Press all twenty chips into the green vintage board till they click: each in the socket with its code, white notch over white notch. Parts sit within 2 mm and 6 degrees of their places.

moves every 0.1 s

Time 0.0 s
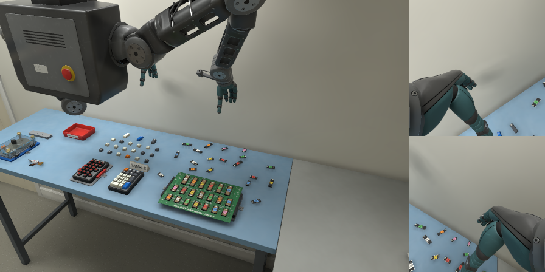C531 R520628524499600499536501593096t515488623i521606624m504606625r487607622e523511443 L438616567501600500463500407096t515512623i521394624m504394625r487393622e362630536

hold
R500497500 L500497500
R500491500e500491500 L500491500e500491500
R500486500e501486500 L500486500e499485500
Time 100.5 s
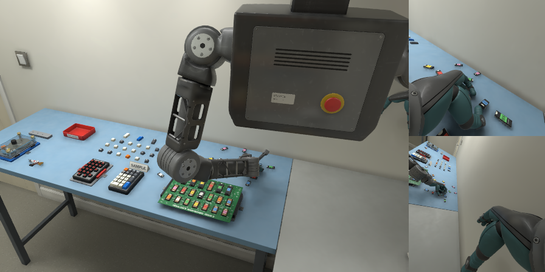C531 R672622484500600500440500580096t515488623i521606624m504606625r487607622e691504411 L561696513560569541558499418016t517475607i517432608m506456574r490460566e482625422

L490496493
L495490497500500501500
L501485501498500504500
L503483503494499508500
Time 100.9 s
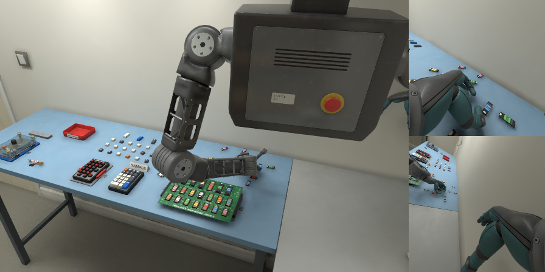C531 R672622484500600500440500580096t515488623i521606624m504606625r487607622e691504411 L558693511558571541558500418016t517475607i517432608m506456574r490460566e479623420

L505485505489499516500
L509488506484500523500e520511519
L512493507481501527500e522514538
L511499507480501528500e525514553
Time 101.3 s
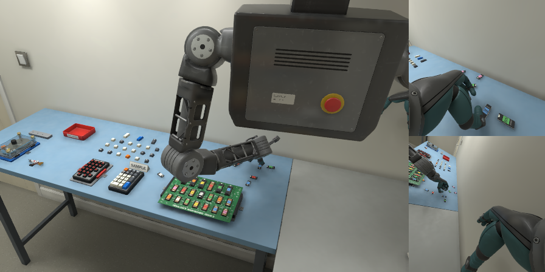C531 R672622484500600500440500580096t515488623i521606624m504606625r487607622e691504411 L560688513534591524558499419016t517475607i517432608m506456574r490460566e486627427

L509502506482500526500e526510554
L507503504485500521500e528506540
L505503503490500515500
L502503501494500509500
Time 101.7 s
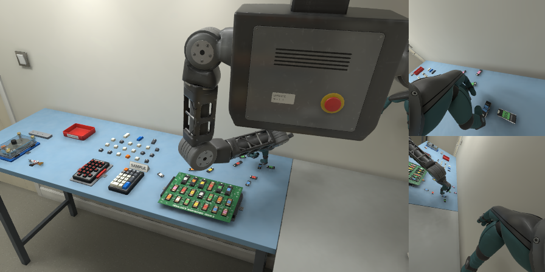C531 R672622484500600500440500580096t515488623i521606624m504606625r487607622e691504412 L562690514504600502558499418016t517475607i517432608m506456574r490460566e497630444

L500501501497500504500
hold
L500500501
hold
hold
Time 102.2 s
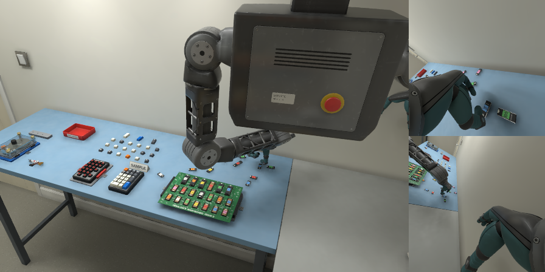C531 R672622484500600500440500580096t515488623i521606624m504606625r487607622e691504412 L562690514501600500558499418016t517475607i517432608m506456574r490460566e499630445

hold
L490497512500508500500t500499500i500502499e482499511
L479495525500516500500t501496499i501504498m500500499r500500499e465496520
L468497536500521500500t500498499i500502499m500500499e455492524
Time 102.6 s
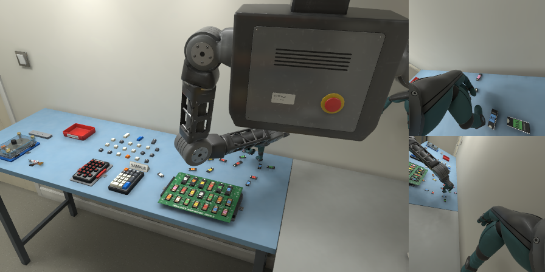C531 R672622485500600500440500580096t515488623i521606624m504606625r487607622e691504411 L557689521501600500545500411012t517473606i518434607m506457574r490460566e492629449

L467502537500523500500t500496499i500504499m500500498r500500498e455489523
L475503528500518500500t500501501i500499501m500500501r500500501
L485502517500511500500t500501501r500500501
L495502507
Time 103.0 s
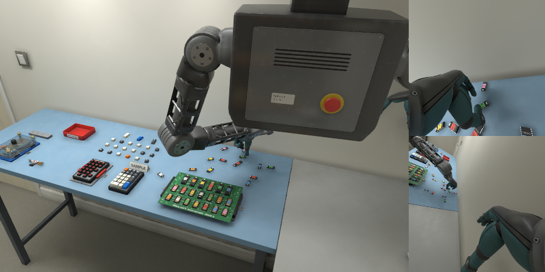C531 R672622484500600500440500580096t515488623i521606624m504606625r487607622e691504411 L547690531500600499524499403012t517473607i518434608m506457574r490460566e477625457

hold
hold
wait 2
L500510500500501500500
L500519500
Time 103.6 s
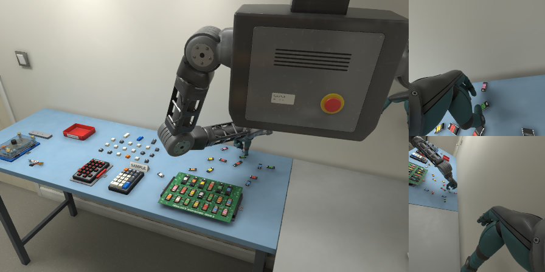C531 R672622484500600500440500580096t515488623i521606624m504606625r487607622e691504411 L547692531501600500523499403013t517473607i518433608m506457574r490460566e478625457

L500521500
L500516500
L500511500
L500507500
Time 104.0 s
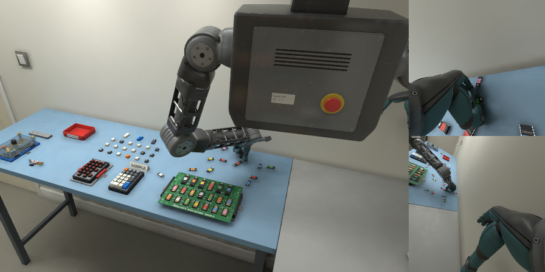C531 R672622484500600500440500580096t515488623i521606624m504606625r487607622e691504411 L547699531501600500523499403013t517473607i518433608m506457574r490460566e480626456

hold
hold
Lt500495500i500504501
hold
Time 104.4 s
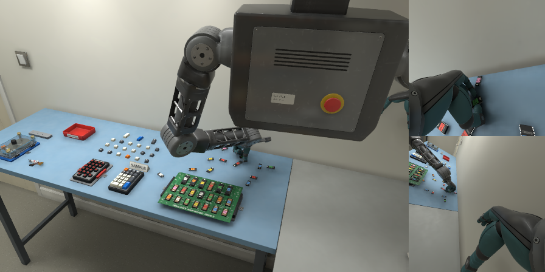C531 R672622485500600500440500580096t515488623i521606624m504606625r487607622e691504411 L547699532501600500523500403010t517471607i518435608m506457574r490460566e480626456

Li500505500
Lt500498500i500505500
Li500505500
Lt500498500
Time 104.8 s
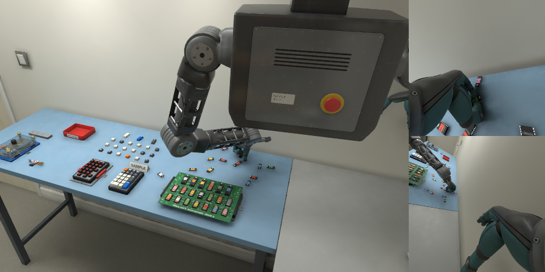C531 R672622485500600500440500580096t515488623i521606624m504606625r487607622e691504411 L547699532501600500523500403005t517468607i518439608m506457574r490460566e480626457

Lt500501499i500501499
Lt501499498i501502498m500500497r500500498
L501500498r500500497
L501494499t500497499i500503499m500500497
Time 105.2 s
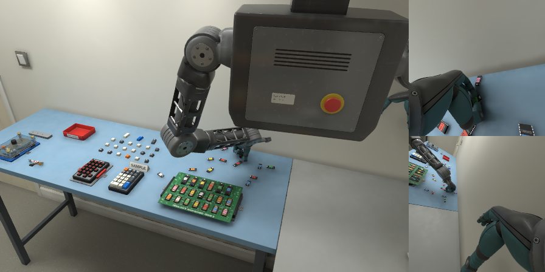C531 R672622484500600500440500580096t515488623i521606624m504606625r487607622e691504411 L548699531501600499523499403004t518468606i519440607m506456572r490460564e480626456

L499485499i500503500m500500497r500500497
L493477493500497500500m500500497r500500497
L486474484500494500500m500500497e483496489
L476478470500489500500i501504499m500500497r500499498e478494479
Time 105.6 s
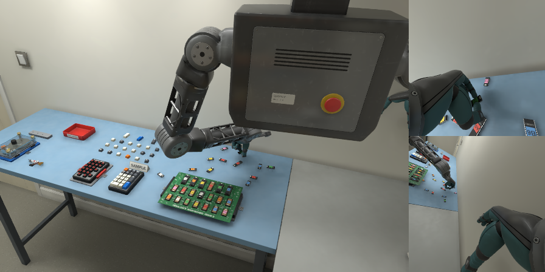C531 R672622484500600500440500580096t515488623i521606624m504606625r487607622e691504411 L544690526501600500529500404004t517467606i518440608m507456568r490460561e476625454

L468484460500486500500e476493469
L465492453500484500500e476491464
L464497453500483501500e478489464
L464500454500483501500e480487464
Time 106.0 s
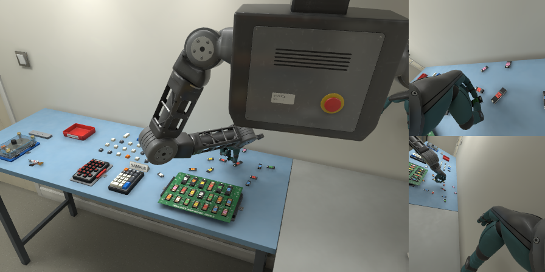C531 R672622484500600500440500580096t515488623i521606624m504606625r487607622e691504411 L529686507501600500551500414004t517467606i519441608m507456567r490459560e465621439

L464501454500483500500e480485465
L464501454500484500500e480483466
L465500454500484500500e482480467
L465500454500483501500e483478469
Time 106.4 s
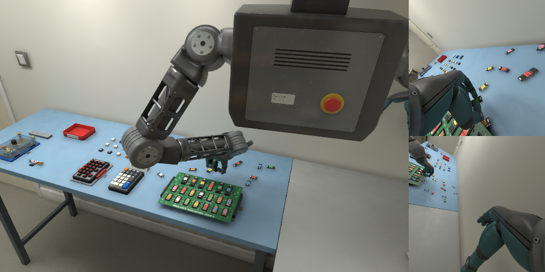C531 R672622484500600500440500580096t515488623i521606624m504606625r487607622e691504411 L514687487501600500570499429004t517467606i519441608m507456567r490459560e457614425

L465500454499483501500
L464501454499484500500
L464501454500484500500
L464503454500483501500e486472476
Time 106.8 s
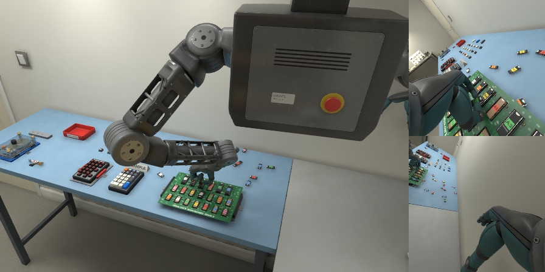C531 R672622484500600500440500580096t515488623i521606624m504606625r487607622e691504411 L497687465501600500587499450004t517467606i519441608m507456567r490459560e448599409

L466504455500484501500e488473479
L471505462500486501500e491477483
L477506469500489500500
L485505481500493500500
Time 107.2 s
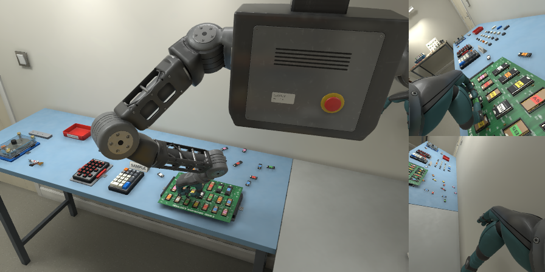C531 R672622484500600500440500580096t515488623i521606624m504606625r487607622e691504412 L487689452501600500594499465004t517467606i519441608m507456567r490459560e446592404

L491503489499496500500
hold
hold
L500500500500500501500
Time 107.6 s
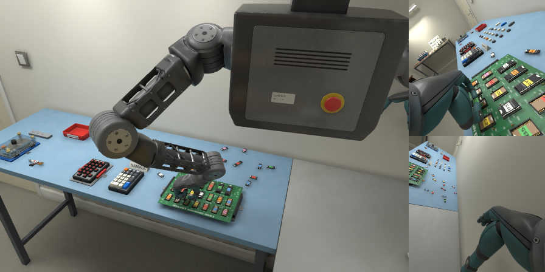C531 R672622484500600500440500580096t515488623i521606624m504606625r487607622e691504412 L486690451501600500594499467004t517467606i519441608m507456567r490459560e445591403

hold
hold
hold
L500504500500499500500
L501508499500497500500t501498499i500504497r500500499
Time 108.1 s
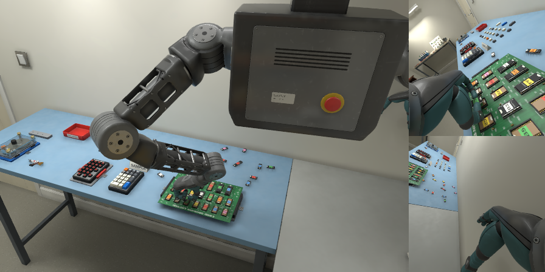C531 R672622484500600500440500580096t515488623i521606624m504606625r487607622e691504412 L485691451500600500595500468004t517467606i519441608m507456567r490459560e446591403

L501508499
L500506500
L499505500
L500503500
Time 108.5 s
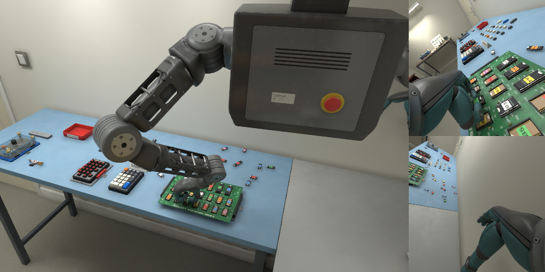C531 R672622484500600500440500580096t515488623i521606624m504606625r487607622e691504412 L486693450500600500595500469004t518468606i518441608m507456567r490459559e448593402

L500502500
hold
hold
L500500500
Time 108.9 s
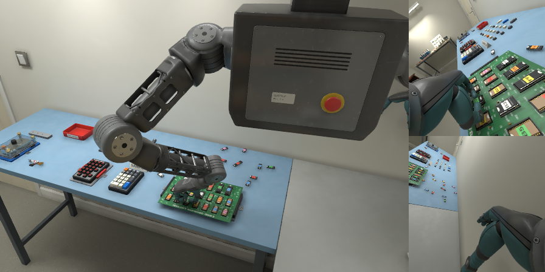C531 R672622484500600500440500580096t515488623i521606624m504606625r487607622e691504412 L486693450500600500595500469004t518468606i518441607m507456567r490459559e448593402

hold
hold
hold
Lt500499499i500502499
L499500500t500499500i500501500
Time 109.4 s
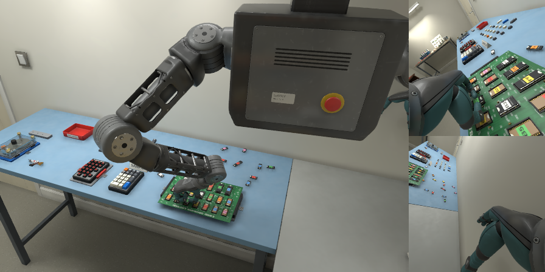C531 R672622484500600500440500580096t515488623i521606624m504606625r487607622e691504412 L486693450500600500595500469004t518468607i518441607m507456567r490459559e448593402

L499495500t500502500i500498500
L500491500t500504501i500496500
L500493500t500504500i499495500
Lt499502500m500500504r500501503
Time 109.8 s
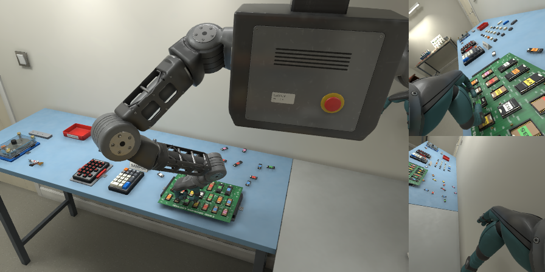C531 R672622484500600500440500580096t515488623i521606624m504606625r487607622e691504412 L486691450500600500595500469010t518471607i518436608m507456567r490459559e447592402

Lm500500506r500501505
Lm500500506r500501506
Lt500495500i501505500m500500504r500500505
L501500501
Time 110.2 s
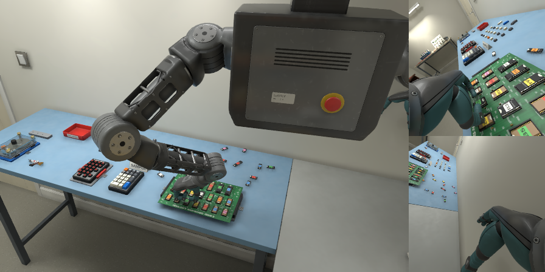C531 R672622484500600500440500580096t515488623i521606624m504606625r487607622e691504412 L486691450500600500595500469007t517469607i518438608m507457573r490460566e447592402

hold
L502500500t500498499i500505500
L501501500i500504500
L501502500t500498500
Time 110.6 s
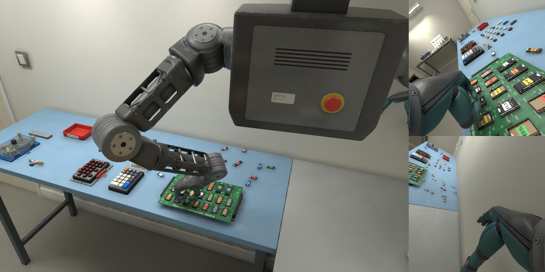C531 R672622484500600500440500580096t515488623i521606624m504606625r487607622e691504412 L486691451500600500595500469000t518466606i519444608m507457574r490460566e447592402

L500503500t500497500
L500507500t500497500
L500510500t500500499i500501499
L500511500500500499500t501498498i501505498m500500499r500500498
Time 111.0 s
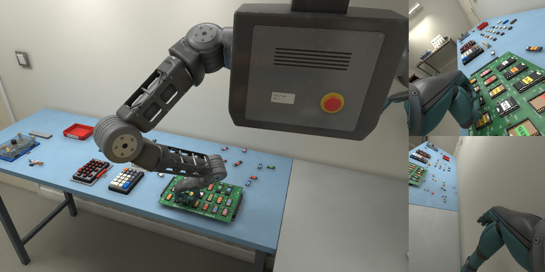C531 R672622484500600500440500580096t515488623i521606624m504606625r487607622e691504412 L486693451500600500595500469000t517463604i519445606m507457574r490460566e448593402

L501512500t501494497i501508497m500500497r500500497
L501511499t501492498i501509498
L503510499500500500500m500500497r500500497
Lm500500497r500500497
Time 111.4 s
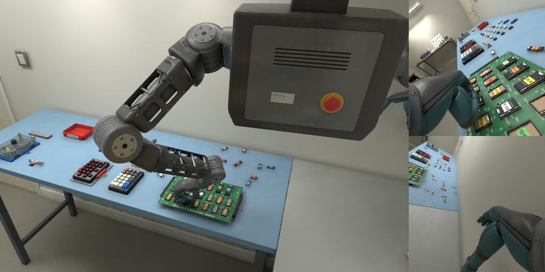C531 R672622484500600500440500580096t515488623i521606624m504606625r487607622e691504412 L485694451500600501595500470000t518460602i520448603m507457570r490459562e448593402

Lm500500497
L504507499r500500498
L504497499t501499502i500501502m499500500r499500500
L504487500499501499500t500507505i498492504m500500502r500500503e492493503
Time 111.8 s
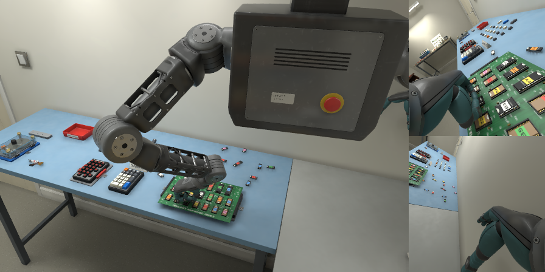C531 R672622484500600500440500580096t515488623i521606624m504606625r487607622e691504412 L486692451501600500595499470000t518460604i519448605m506457568r490460561e448593402

L501481510498507495500t500511503i498486503m500499504r500500505
L498481524496515491500t499511503i498487502m500499504r500500505
L500487543493526488500t500507502m500500502
L503493556491535488500t500503500m500500502e463481562
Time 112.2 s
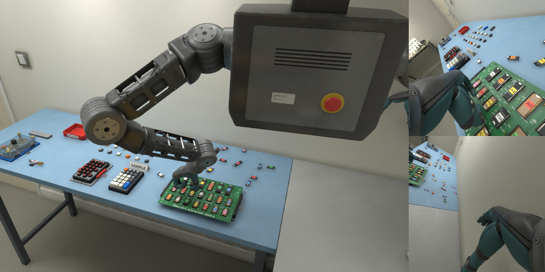C531 R672622484500600500440500580096t515488623i521606624m504606625r487607622e691504412 L487686466514598488578481440012t517472607i517434608m507456572r490460566e433584419

L504496565493539492500i500499500m500500502e469484568
L504498565497539496500e481489562
L506503562503539500500e491496548
L505507560508539503500
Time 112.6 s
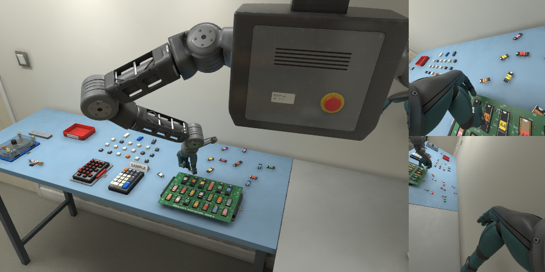C531 R672622484500600500440500580096t515488623i521606624m504606625r487607622e691504412 L489686490508598483538481410012t518472606i517434608m506456574r490460566e428582437

L504509551512534504500
L503510539513526503500
L502509523511517502500
L501506513508509500500
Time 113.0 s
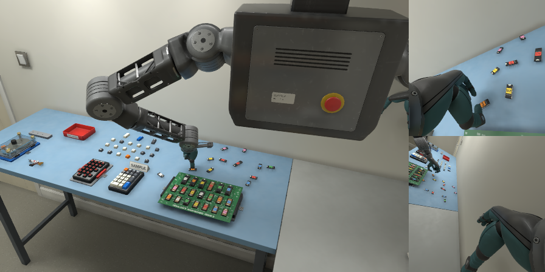C531 R672622484500600500440500580096t515488623i521606624m504606625r487607622e691504412 L489690505500600498506497400012t518472606i517434608m506456574r490460566e429585443

L501504505504504500500
hold
hold
hold
hold
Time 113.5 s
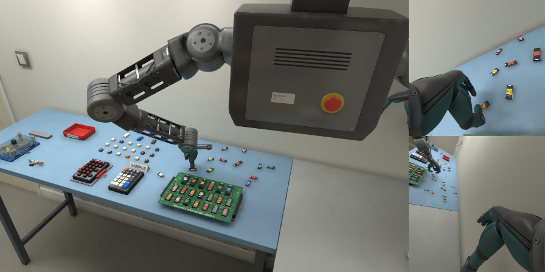C531 R672622484500600500440500580096t515488623i521606624m504606625r487607622e691504412 L489691506500600500504500400012t518472606i517434608m506456574r490460566e430586442

L500510500
L500520500
L501521499
L500516500
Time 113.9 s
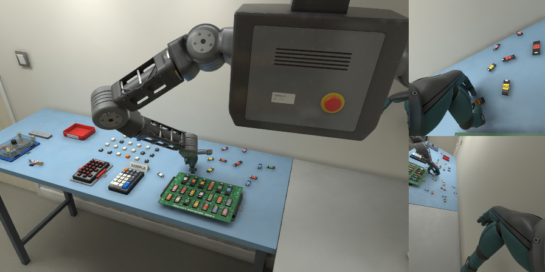C531 R672622484500600500440500580096t515488623i521606624m504606625r487607622e691504412 L490697506500600500504500400012t518472606i517434608m506456574r490460566e432591440

L499511501500501500500
L500507500
hold
hold
Lt500495500i500505500
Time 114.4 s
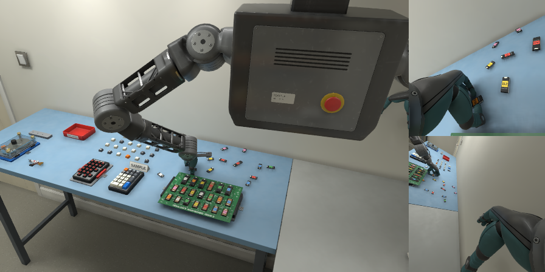C531 R672622484500600500440500580096t515488623i521606624m504606625r487607622e691504412 L490700506500600500503500400012t518472606i517434607m506456574r490460566e434593439

hold
hold
Lt500498500i501505500
L500501500
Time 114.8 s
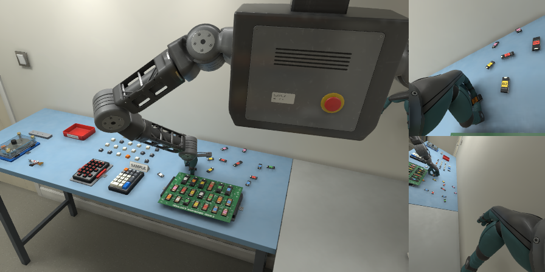C531 R672622484500600500440500580096t515488623i521606624m504606625r487607622e691504412 L490700506500600500503500400005t518467607i518438608m506456574r490460566e434593439

Lt500502500i500501500
Lt500500499i500501499m500500499r500500499
Lt500499498m500500497r500500497
L500500499t500497498i500503499
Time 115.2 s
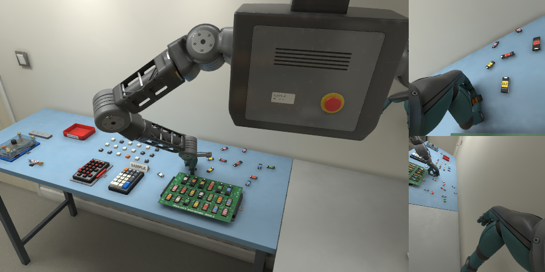C531 R672622484500600500440500580096t515488623i521606624m504606625r487607622e691504412 L490700506500600500503500400005t517468606i518439607m507456573r490460565e434593439

L500495499m500500497r500500497
L500488500t500498500m500500497r500500497
L500481501m500500497e491486507
L501479499500499500500i500503499m500500497r500499497e491484507
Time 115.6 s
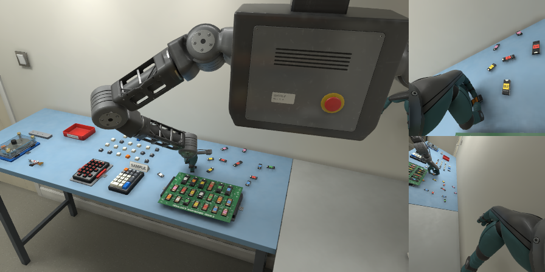C531 R672622484500600500440500580096t515488623i521606624m504606625r487607622e691504412 L490694506500600500503500400004t517467606i518440608m507456568r490459561e431588441

L505479491500493500500t501497499e495490498
L511482478500486500500i501504499m500500498e501501484
L520488461500475500500e514519464
L526493448500466500500e530533446
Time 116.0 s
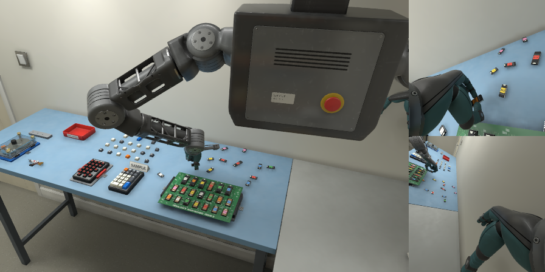C531 R672622485500600500440500580096t515488623i521606624m504606625r487607622e691504412 L494688497501600499523499403004t518467606i518440608m507456566r490459559e433590434

L531497441500461500500e544538438
L531500440500461500500e553534439
L531502441500461501500e558528444
L529505442500462501500
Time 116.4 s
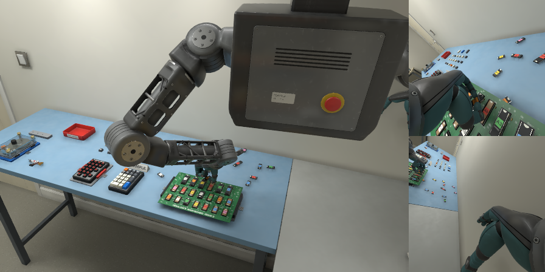C531 R672622484500600500440500580096t515488623i521606624m504606625r487607622e691504412 L507687472501600500572499431004t518467606i519440608m507456566r490459559e453604409

L526506451500467500500
L520506461500474500500
L512505476500484501500
L507503486500491500500
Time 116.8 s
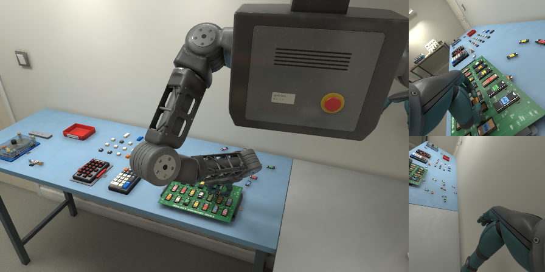C531 R672622484500600500440500580096t515488623i521606624m504606625r487607622e691504412 L516689455500600500593500464004t518467606i519440608m507456566r490459559e471607396

L503501495
L501501499499499500500
hold
hold
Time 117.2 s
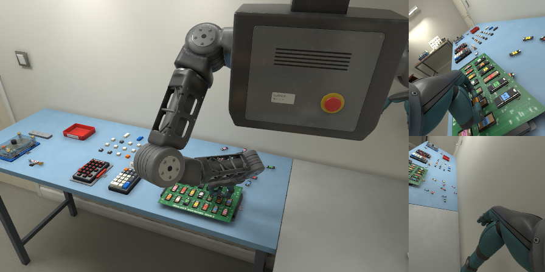C531 R672622484500600500440500580096t515488623i521606624m504606625r487607622e691504412 L517690454501600500594499467004t518467606i519440608m507456566r490459559e473607395

hold
L500504500500502500500
L500508500500503500500
L500508500
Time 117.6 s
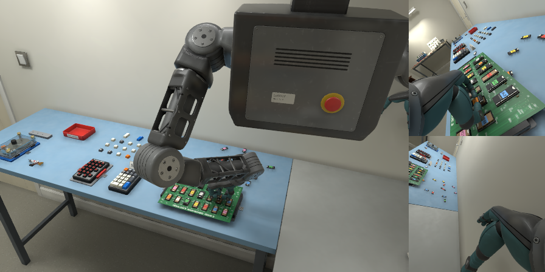C531 R672622484500600500440500580096t515488623i521606624m504606625r487607622e691504412 L517692454500600500593499465004t518467606i519440608m507456566r490459559e473607395

L500506500
L500504500
L500503500
hold
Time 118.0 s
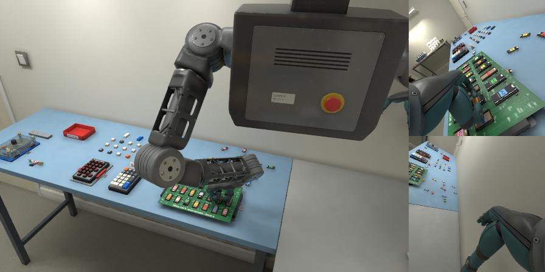C531 R672622484500600500440500580096t515488623i521606624m504606625r487607622e691504412 L517693454500600500593499464004t518467606i519441608m507456566r490459559e473608396

hold
Lt500498500i500503499
Lt500499500i500501500
Lt500501500i500499500
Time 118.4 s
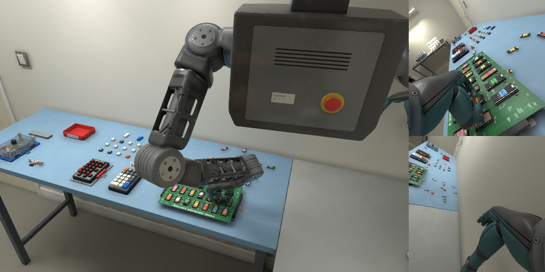C531 R672622484500600500440500580096t515488623i521606624m504606625r487607622e691504412 L517693454501600500593499465005t518468607i518440608m507456566r490459559e473608396

Lt500503500i500497500
Lt500505501i500496500
Lt500504501
Lt500502500
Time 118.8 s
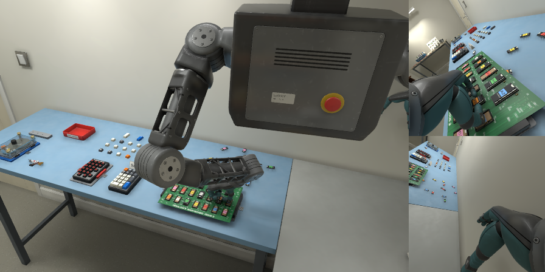C531 R672622484500600500440500580096t515488623i521606624m504606625r487607622e691504412 L517693454501600500593499464011t518472607i518437608m507456566r490459559e473608396

Lt500499499i500498500m500500503r500501503
L500499500i499499500m500500505r500501505
L500494499i499499500m500500506r500501505e495499501
L500490499m500500505e494497500
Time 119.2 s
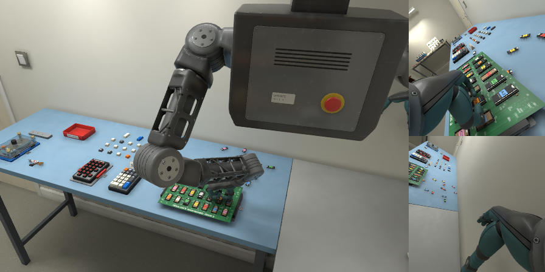C531 R672622484500600500440500580096t515488623i521606624m504606625r487607622e691504412 L517692454501600500593499464010t518471606i518435608m507456572r490460564e473608396

L499493500t499500500r500500502
hold
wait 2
L501500500t500495500i500505500
hold
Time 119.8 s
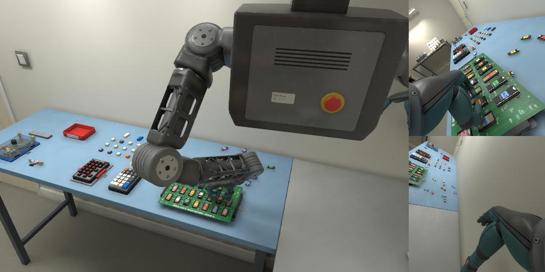C531 R672622484500600500440500580096t515488623i521606624m504606625r487607622e691504412 L517691454501600500593499464009t517470606i518436608m507456574r490460566e472607396

L501500499i500505500
L501501499i501505500
L501502500t500499500i501505500
L501503500t500502500i500501500
